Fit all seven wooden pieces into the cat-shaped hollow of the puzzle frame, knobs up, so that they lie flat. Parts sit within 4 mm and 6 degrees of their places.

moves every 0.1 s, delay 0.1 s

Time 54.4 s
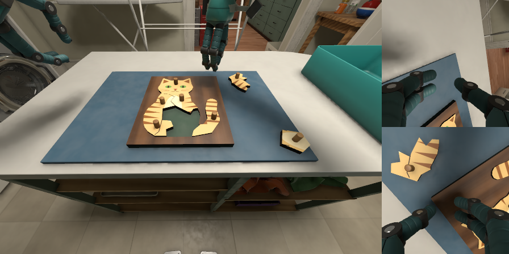C550 R515537345498600495450494414026t500478646i512521647m488521647e563479290 L425520328500579561530442575026t500522646i512479647m488479647e365463249 E500550

R537504509
R526506506502500499500
R513507503
R504507501
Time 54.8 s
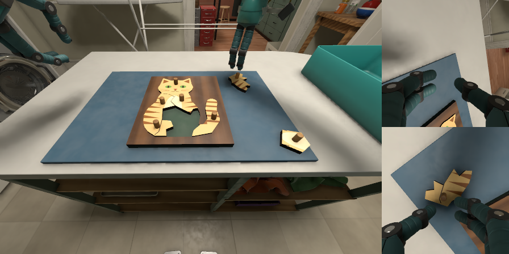C550 R532539349500600499451499413026t500478646i512521647m488521647e575479288 L425520328500579561530442575026t500522646i512479647m488479647e365463249 E500550

hold
hold
hold
R500506500497500500500t500505500i500495500m500495500
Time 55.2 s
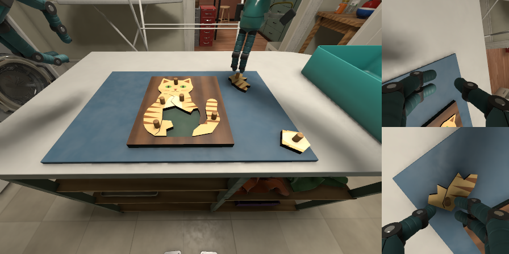C550 R533541349500600500451500413026t500478646i512521647m488521647e575480288 L425520328500579561530442575026t500522646i512479647m488479647e365463249 E500550

R500512501495500500500
R499514501496500500500t500505500i500495500m500495500
R500512501t500505500i500494500m500495500
R500509500t500505500i500495500m500495500
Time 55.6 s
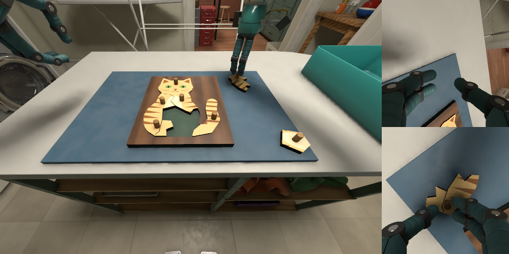C550 R533545350500600495450495413017t500482646i512517647m488517647e571481289 L425520328500579561530442575026t500522646i512479647m488479647e365463249 E500550

R501505500500500500500t500505500i500494500m500495500
Rt500505500i500494500m500495500
Rt500505500i500494500m500495500
Rt500505500i500494500m500495500
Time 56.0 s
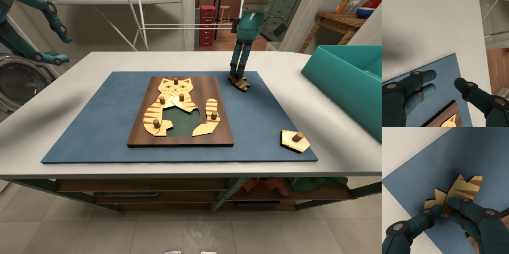C550 R533548350500600494451495413006t500488646i512511647m488512647e570482288 L425520328500579561530442575026t500522646i512479647m488479647e365463249 E500550

Rt500502499i500498499m500499499
Rt500502498i500498498m500498498
hold
R500499500m500498499
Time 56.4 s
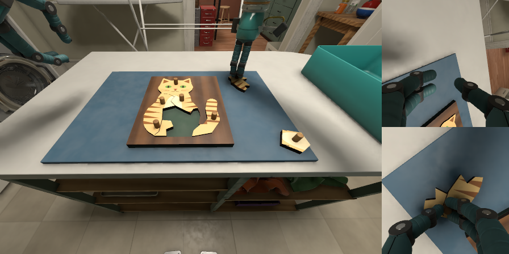C550 R533548350500600494451495413002t500490646i512508647m488510647e570482288 L425520328500579561530442575026t500522646i512479647m488479647e365463249 E500550

R500493500
R499486499
R498479497500497500500
R495477494499492500500
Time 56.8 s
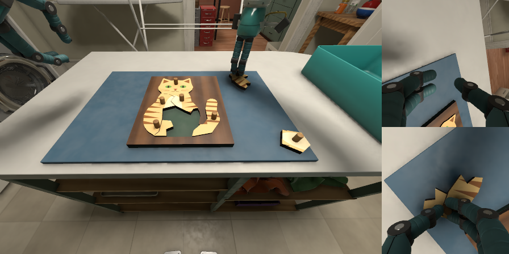C550 R533544349500600494451495413002t500490645i512508646m488510646e571480289 L425520328500579561530442575026t500522646i512479647m488479647e365463249 E500550

R489480487499483500500
R483487479499473500500
R477494470499463500500
R472499465499456500500e505506497
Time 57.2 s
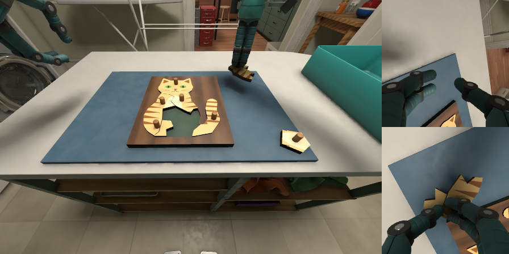C550 R530536345501600494468495405002t500490645i512508646m488510646e574478289 L425520328500579561530442575026t500522646i512479647m488479647e365463249 E500550

R470501462499452500500e501507497
R470501461498451500500
R470500462499451500500
R470501461499451500500
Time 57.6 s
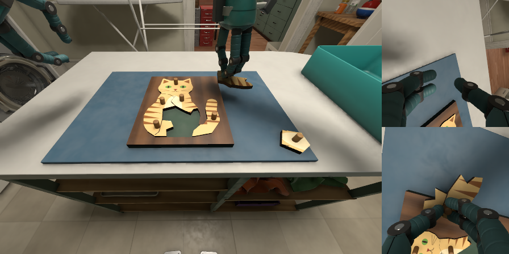C550 R516536327505600497543495410002t500490645i512508646m488510646e575480288 L425520328500579561530441575026t500522646i512479647m488479647e365463249 E500550

R470500462499451500500
R471500462499452500500
R470500462499452500500
R471500463499452499500
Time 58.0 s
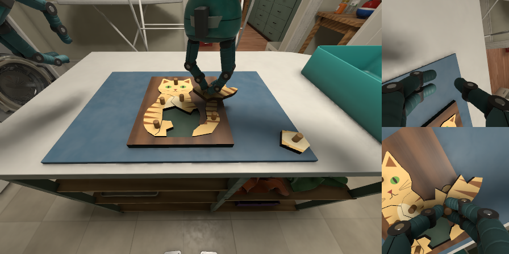C550 R503536310506600501593495464002t500490645i512508646m488510646e572479289 L425520328500579561530442575026t500522646i512479647m488479647e365463249 E500550

R474501466499457499500
R478501471499463500500
R484504480499474500500
R490507488499484500500
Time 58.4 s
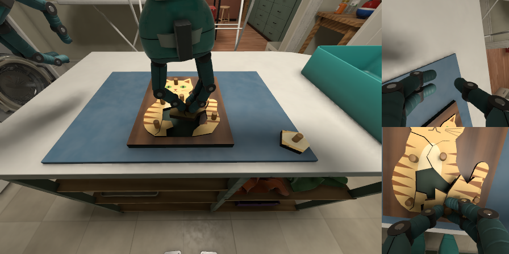C550 R492536295504600505595495529002t500490645i512508646m488510646e564478290 L425520328500579561530442575026t500522646i512479647m488479647e365463249 E500550

R496508495
R499506499500498501500
hold
R501501500
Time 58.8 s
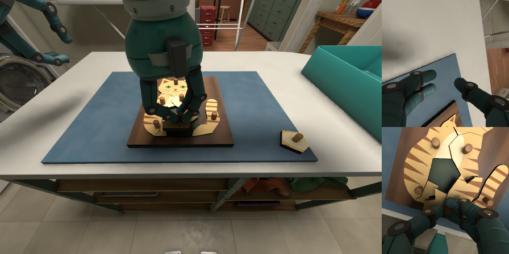C550 R489539292503600505590495543002t500490645i512508646m488510646e562479290 L425520328500579561530442575026t500522646i512479647m488479647e365463249 E500550

hold
hold
R502501500499500499500
R504503501498500499500
R503506501
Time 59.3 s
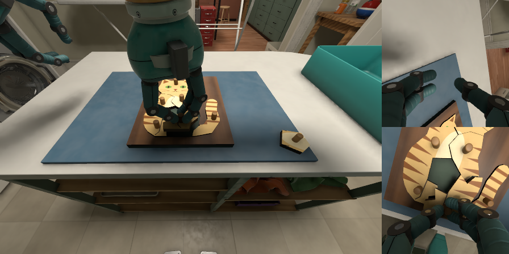C550 R489539292503600504590495544002t500490645i512508646m488510646e562480290 L425520328500579561530442575026t500522646i512479647m488479647e365463249 E500550

R501507500
R500504500
hold
hold
